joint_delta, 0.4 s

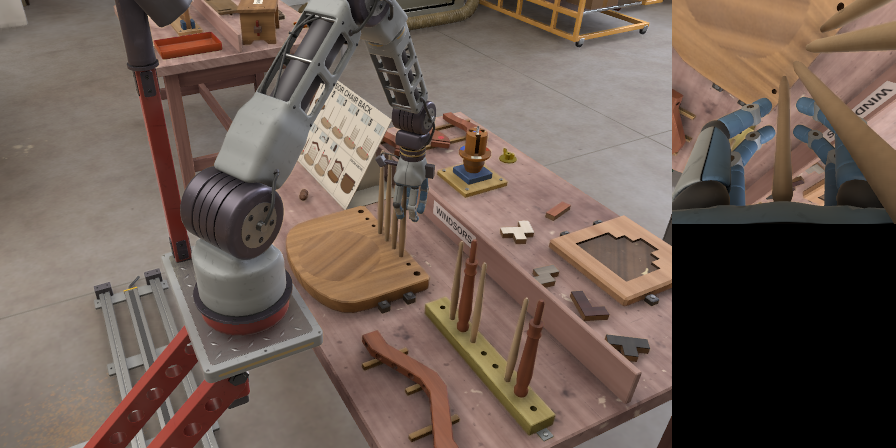R joints -26 43 108 -3 29 -11, 667 229 185, 1 -3 -100, 77 64 -1, 26, tips 19 -21 146, 18 22 146, -18 19 147, -18 -19 146. Torso joints 564. Base. Camera -4 -823 1012, 34 75 -57, 91 -42 -2

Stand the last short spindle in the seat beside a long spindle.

R500438499505562494498t500500500i500498500m500501500r500499500 B500500500
